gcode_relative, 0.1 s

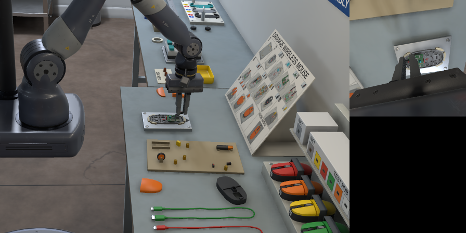R 485 93 865, -1 0 -100, -99 -10 1, 11. Base. Camera 176 -1511 1697, 16 87 -46, 99 -14 8

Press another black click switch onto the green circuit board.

G91 G1 X-1.2 Y1.5 Z-5.8 A-0.4 B-0.3 C-1.6 S0.4
